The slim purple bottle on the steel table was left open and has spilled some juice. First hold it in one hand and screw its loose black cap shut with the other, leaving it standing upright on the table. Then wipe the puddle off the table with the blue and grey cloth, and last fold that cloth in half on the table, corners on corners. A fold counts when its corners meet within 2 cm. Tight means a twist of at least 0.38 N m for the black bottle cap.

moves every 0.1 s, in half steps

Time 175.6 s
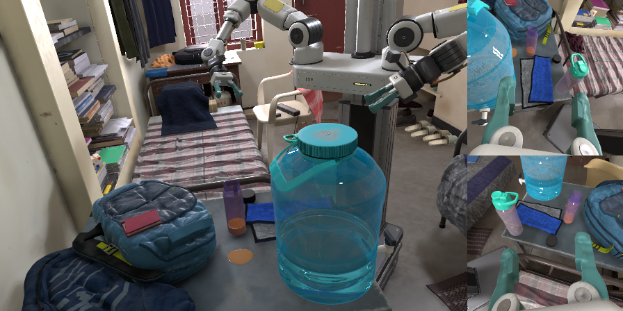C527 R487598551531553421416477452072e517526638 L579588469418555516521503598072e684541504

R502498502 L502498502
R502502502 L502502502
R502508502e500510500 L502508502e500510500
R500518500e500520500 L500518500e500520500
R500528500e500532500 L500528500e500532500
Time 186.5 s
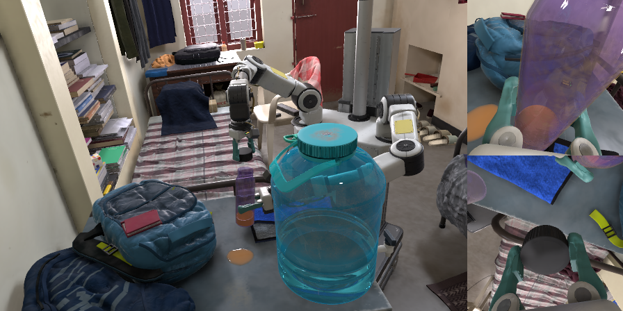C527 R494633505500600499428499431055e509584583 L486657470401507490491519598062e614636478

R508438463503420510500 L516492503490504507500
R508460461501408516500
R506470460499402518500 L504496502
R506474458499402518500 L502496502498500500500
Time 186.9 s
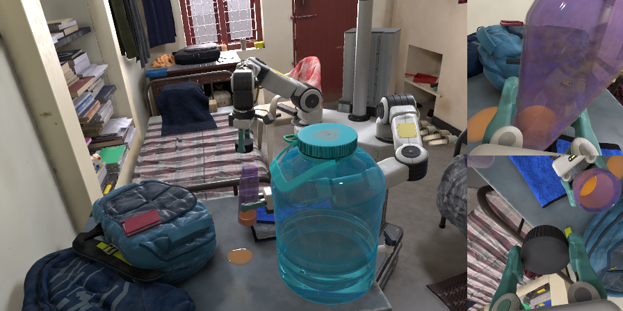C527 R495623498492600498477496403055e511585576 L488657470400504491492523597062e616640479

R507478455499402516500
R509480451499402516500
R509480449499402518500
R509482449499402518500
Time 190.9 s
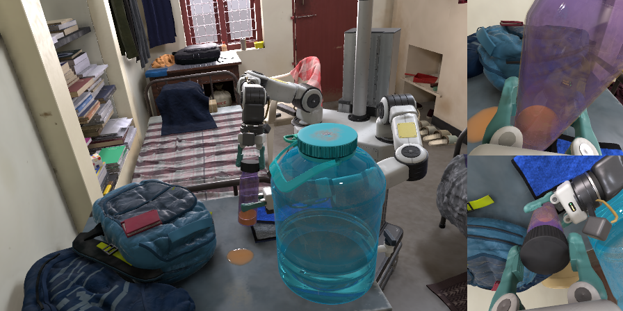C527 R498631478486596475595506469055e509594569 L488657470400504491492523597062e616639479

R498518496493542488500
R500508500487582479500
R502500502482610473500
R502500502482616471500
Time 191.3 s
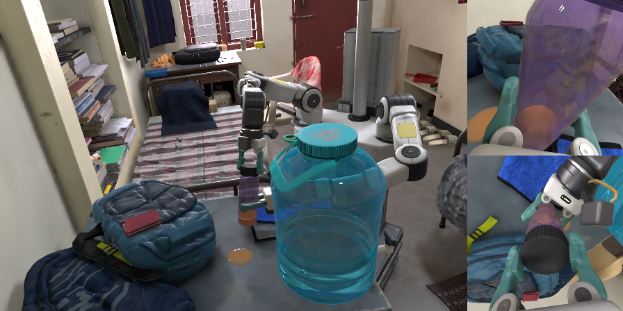C527 R497634477486596475573493432055e509594568 L488657470400504491492524597062e616640479

R500500502482616469500
R500500502482618469500
R500500502482618469500
R500500502482616471500
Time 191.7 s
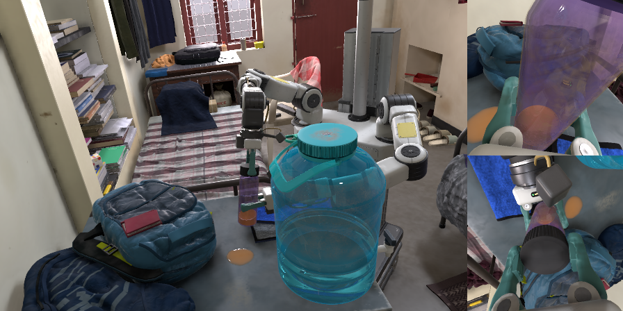C527 R497634477486596475502475403055e510592569 L488657471401504491492524597062e616639479

R500500502482616471500
R500502504482616471500
R500502504482618469500
R500502504484618469500
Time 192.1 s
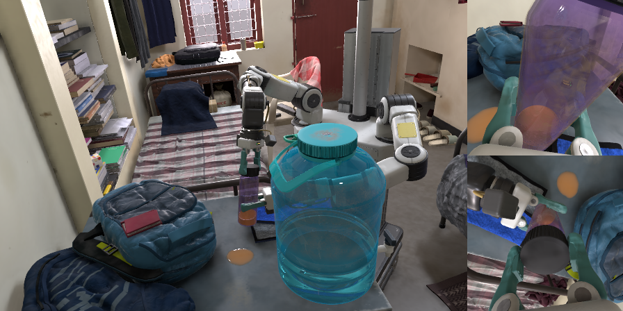C527 R497634477486596475431472433055e511590569 L488657471400504491492525597062e616639479

R500500502484618469500
R502500502484616471500
R502502504484616471500
R502502504484616471500
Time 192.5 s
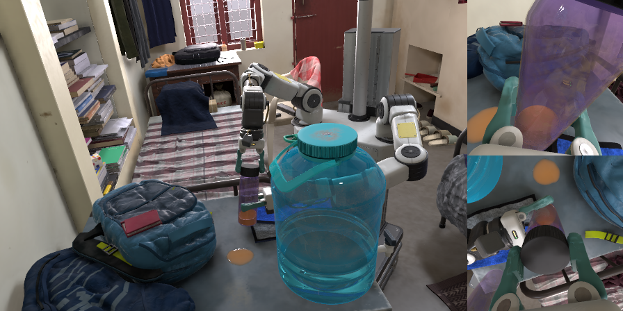C527 R497634477486596475401486504055e513588569 L488657471400504491492525597062e616640479

R502502504482618469500
R502502504482618469500
R502502504484616469500
R502502502484618469500
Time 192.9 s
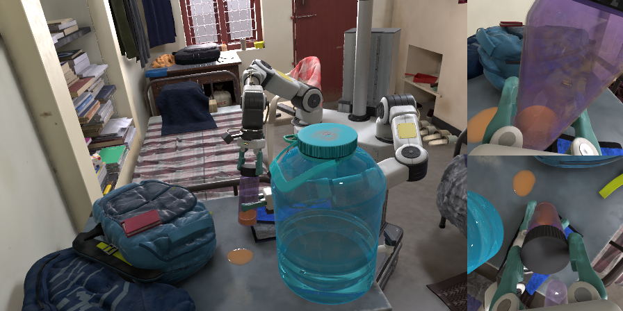C527 R497634477486596475432509573055e515585569 L488657471400504491492525597062e616640479

R502502502484616469500
R504502502482616469500
R504502502482616469500
R504502504482618469500
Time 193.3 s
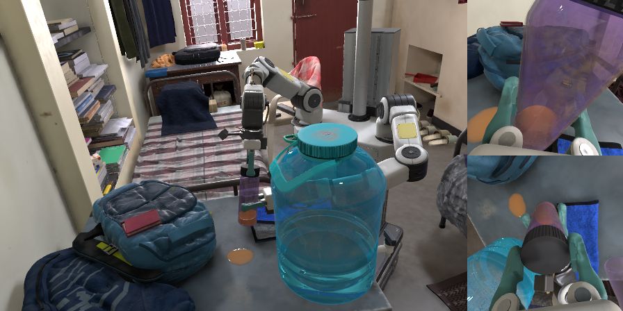C527 R497634477486596475504526597055e517583568 L488657471400504491492524597062e617640479

R504502502482618469500
R502502502482616469500
R502502502482616469500
R502502502482612469500
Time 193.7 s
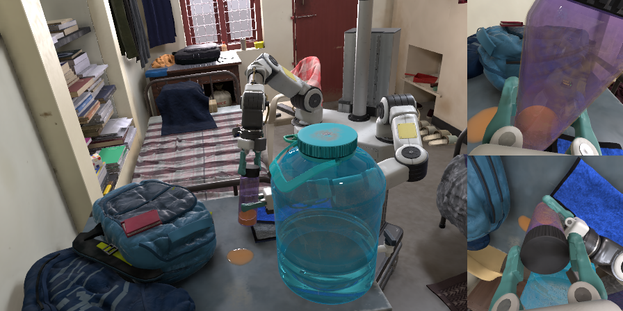C527 R497634477486596475574527561055e520580568 L488657470400504491492524597062e616640479

R502502502487596475500
R502502500489574481500
R502502500493548488500 L500496502502496502500
R502502502496528492500 L502496500502492502500
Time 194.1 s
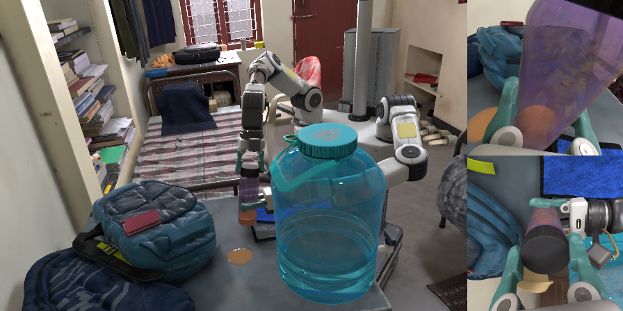C527 R497635477485596476597518514055e522579567 L488657470401504490492523597062e616640479

R502502502498516496500 L502496500502488502500
R502502502496512496500 L502496500502488502500
R502502502498512496500 L502496500502488504500
R502502502498512496500 L502496498502488502500
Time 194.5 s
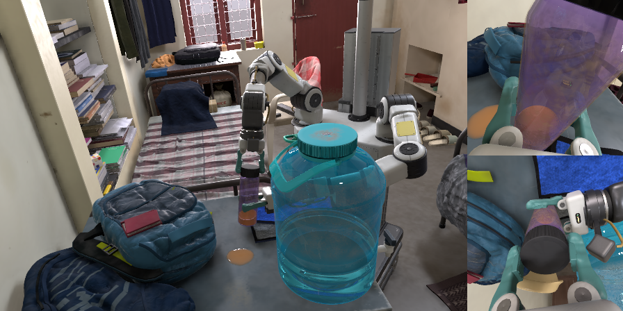C527 R497635477485596476599516505055e522578567 L488657470401502485486522596062e615637478

R502500500498510496500 L502496498502488502500
R502502502498508498500 L500496500502490502500
R502502502498506498500 L500496500
R502498502500500500500 L502498502500500500500
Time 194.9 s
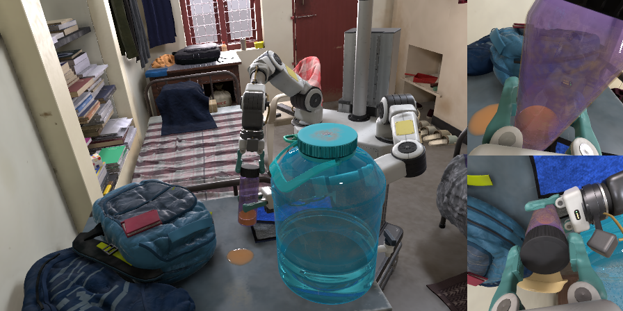C527 R497635477485596476599515500055e523578567 L488657470402501480480521596062e614636478

hold
hold
hold
hold
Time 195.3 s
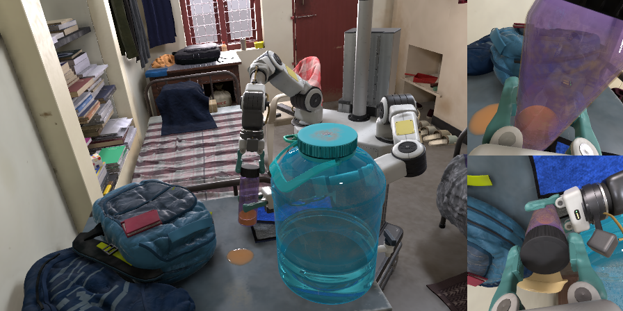C527 R497635477486596476599515500055e523578567 L488657470402501480480521596062e615636478

R500498502500502500500
R500498502498506498500e508498494
R502498502498510498500e516492491
R502496502498512498500e521488491
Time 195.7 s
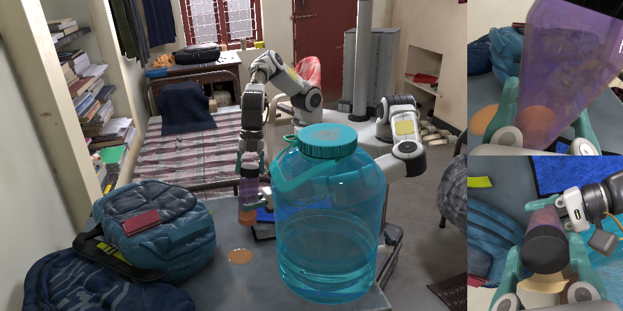C527 R497635477486596476599514497055e524577566 L488657470402502480481522596062e615636478

R502496502498510498500
R502498502
hold
L500498502500500500490
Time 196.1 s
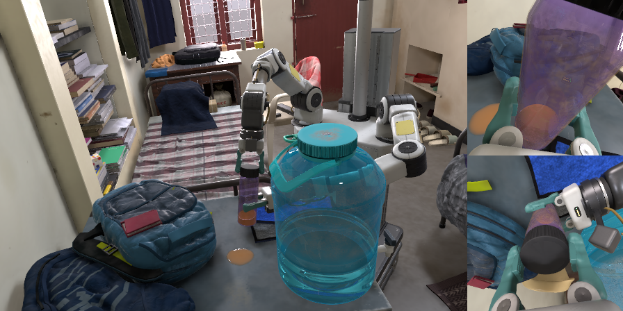C527 R497635477485596476599513492055e526576566 L488657470402501480480521596060e615636478

hold
hold
hold
hold
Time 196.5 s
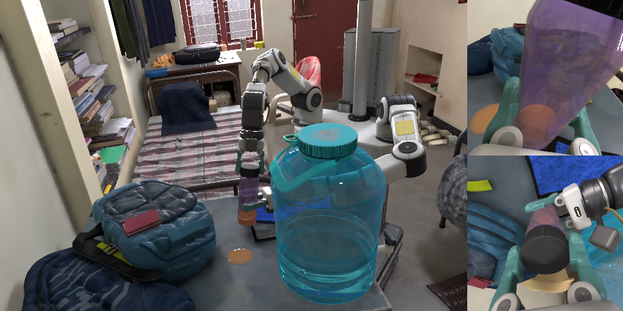C527 R497635477485596476599513492055e526576566 L488657470402501480480521596060e615636478

hold
hold
L500496500500494500500
L500496498502488502500
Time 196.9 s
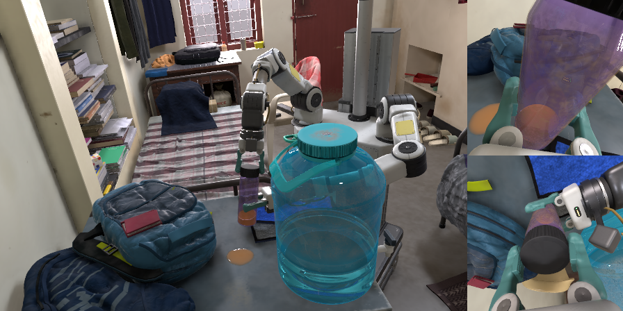C527 R497635477485596476599513492055e526576566 L488657470402501479479521596060e615636478

L500496498502484504500
L500496498502482504500
L500496498
hold
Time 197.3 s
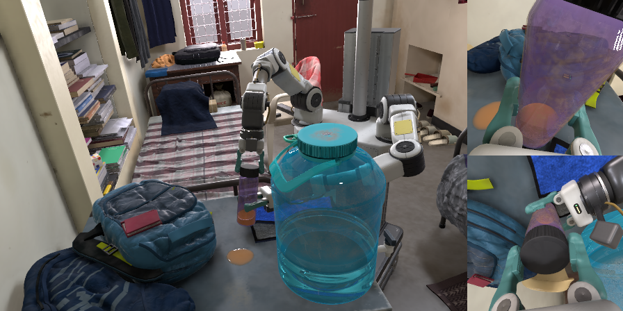C527 R497634477484596476599515493055e526576566 L488657469404499471471519594058e613635478

L500498500500496500500
hold
hold
L498496498500492502500
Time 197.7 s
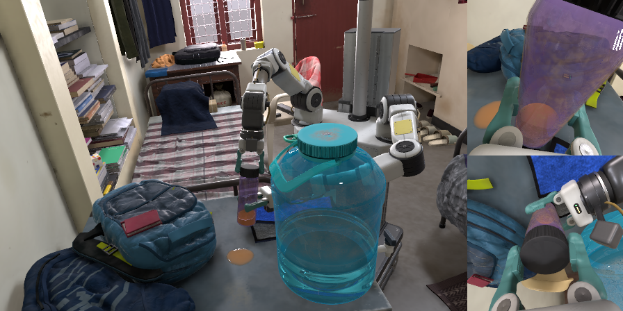C527 R497635477484596475599514494055e526576566 L488657469405499470471519594058e613635478

L498496498502488504500
hold
L500496498500492502500
hold
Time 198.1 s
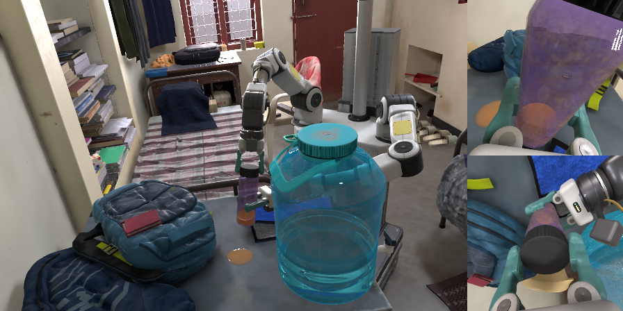C527 R497635477484596475599515494055e526576566 L488657469406498467467518593058e612636479

hold
hold
L502498502500500500500
hold
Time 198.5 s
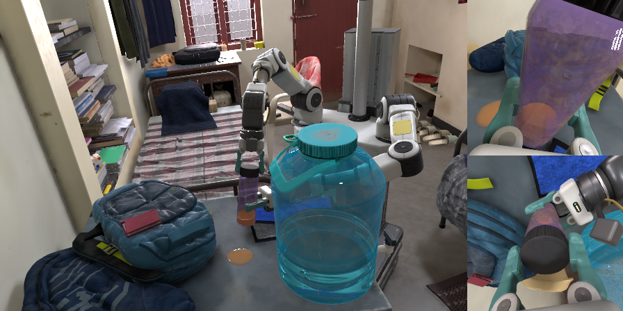C527 R497635477484596475599515493055e526576566 L489657469406498466467519592058e612636479

hold
hold
L502498502500500500500
hold
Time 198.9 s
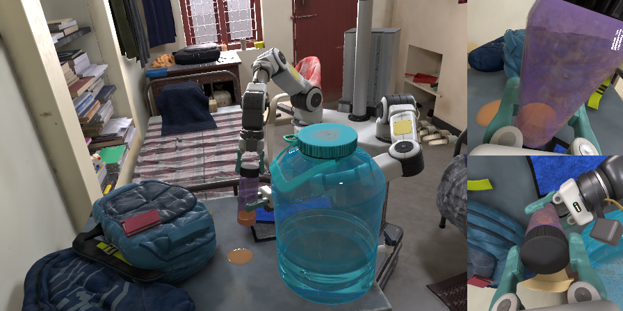C527 R497635477485596476599514493055e526576566 L489657469406499467467518593058e613636479

hold
hold
hold
L500496500500500502514
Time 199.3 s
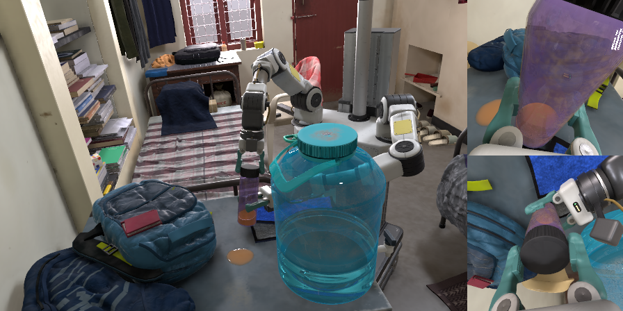C527 R497635477485596476599514493055e526576566 L489657469406499467468518593058e613635478

hold
hold
L500498502500498500500
hold
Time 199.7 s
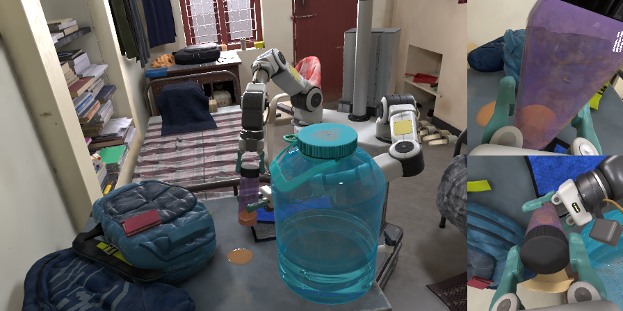C527 R497635477486596476599513492055e526576566 L489657469406499467467518593072e613636479

hold
R492498498502496500500
R474498496506490498500
R454500507510484495500 L510498503500498502500
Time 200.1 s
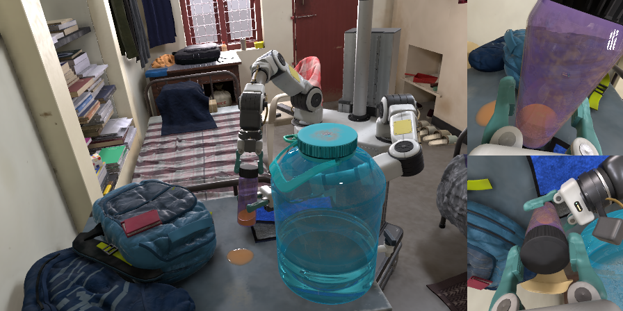C527 R495635477487596477599512495055e525578564 L489657469406499467467518593072e613635479

R444500533514478495500 L527498510500496502500
R441500560516474495500 L543500520500496500500
R438500578518472497500 L552502525502498496500
R443502583520472495500 L544508526507502486500
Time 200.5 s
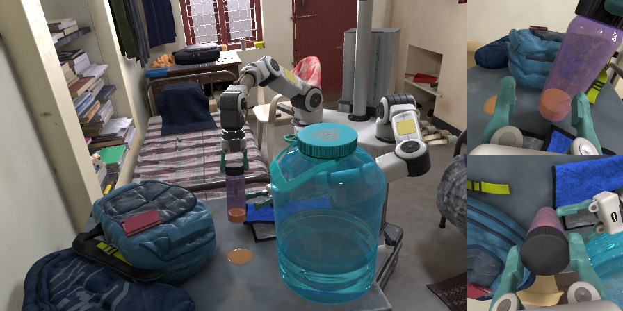C527 R484635485494599485599508512055e519582566 L495657472406499465465518592072e618635477

R445500581518472495500 L527512522515506475500
R447500579518474495500 L515514519518508467500
R450502575516474495500e471520520 L509516520520508465500
R460506562514478495500e475522515 L507516522520508465500
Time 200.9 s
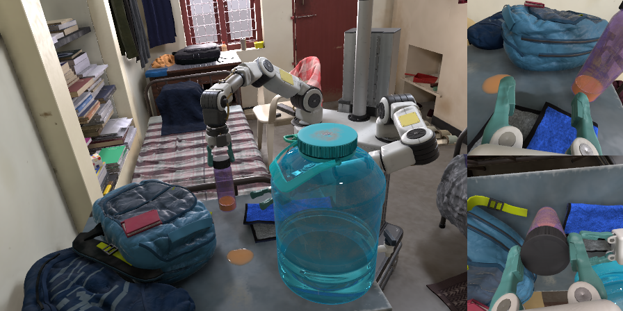C527 R474636500500600496595501531055e514584570 L499660476407520470472514595072e620623476

R472514544508486496500e480516509 L507518522520508463500
R487522523504494498500e488510503 L507518522518508463500
R497526510502498500500 L507518522520508463500
R502522504 L507516520518506465500
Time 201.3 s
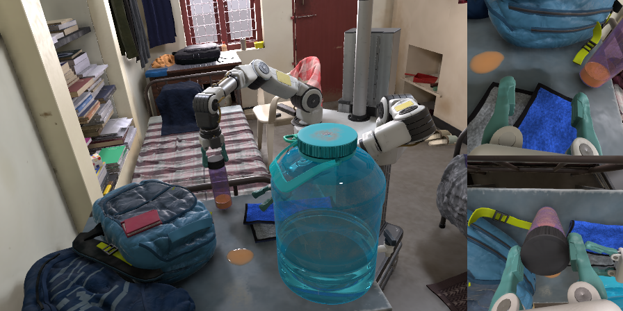C527 R470640505502600500593498537055e512586572 L500664480413545479480508598072e614606479

L507514520518506467500
L507512518514506473500
L505508512513504479500
L504504508507502486500
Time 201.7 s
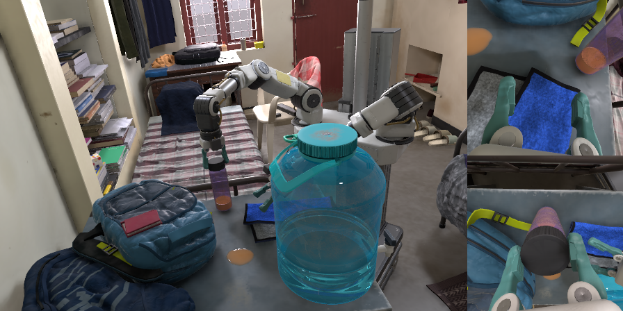C527 R470641506502600500593499537055e512586573 L501667483422561487484501599072e607592487

hold
hold
hold
hold
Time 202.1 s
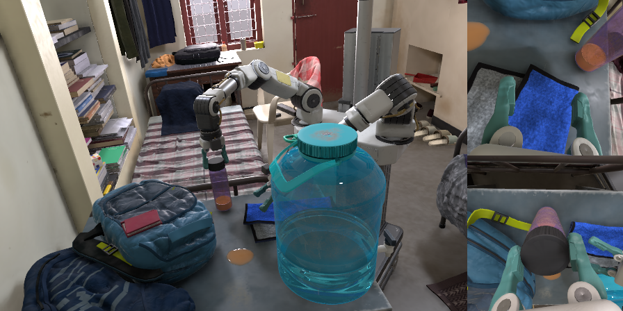C527 R470641506502600500593499537055e512586573 L501667484424564488485500599072e605589490

hold
L502498500
L502500498
hold
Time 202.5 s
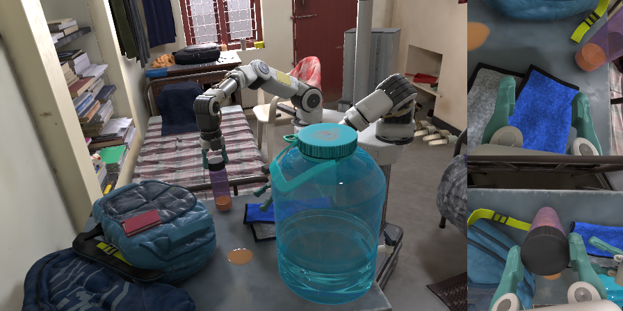C527 R470641506502600500593499537055e512586573 L501667484424564488485500599072e605589490

hold
hold
hold
Le505512490
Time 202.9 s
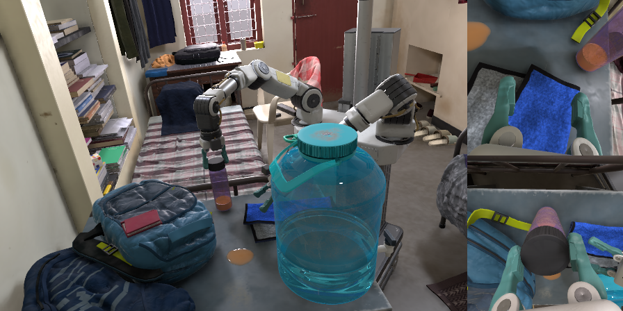C527 R470641506502600500593499537055e512586573 L501667483424564488485500599072e605589490

Le515526477
Le524542467
Le528556460
Le532570458
